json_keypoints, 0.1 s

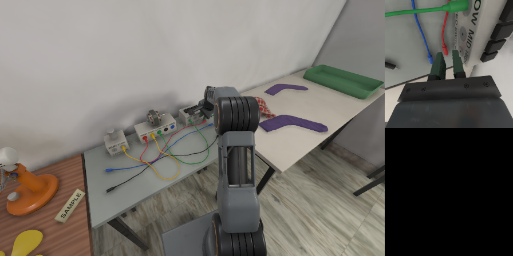R 619 -165 61, 36 2 -93, 88 32 34, 18. Base. Camera 17 137 589, 69 -26 -68, -36 -93 0
{"arm": {"points": [576.8, -167.6, 173.1, 602.6, -171.5, 54.5, 636.3, -159.4, 67.5]}, "base": [0.0, 0.0, 0.000]}

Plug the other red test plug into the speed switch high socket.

{"arm": {"points": [595.5, -170.4, 156.5, 607.2, -169.9, 35.6, 642.2, -158.3, 45.0]}, "base": [0.2, 0.0, 0.000]}
